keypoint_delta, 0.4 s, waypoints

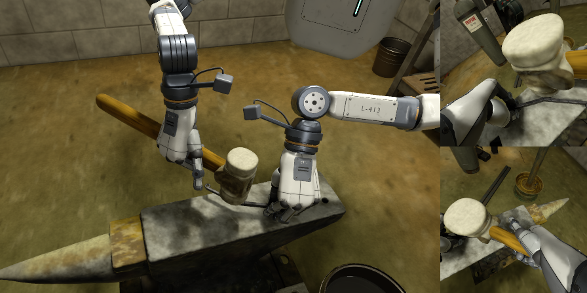R -2 475 416, 48 86 17, -51 43 -75, 0, tips 64 97 78, 21 32 76, 5 29 63, -11 29 57, -27 33 62. L 133 523 344, -19 98 3, -6 -4 100, 0, tips 15 -38 123, 23 -46 124, 6 -47 123, -10 -43 56, -22 -42 51. Camera 539, 4 71 70, 100 -6 0

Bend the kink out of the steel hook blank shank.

R481474518509496492511496492t499499502i500499490m501504494r500503496l500501497 L501500501500500500500500500t502491497i499504498m499502499r501501500l500500500
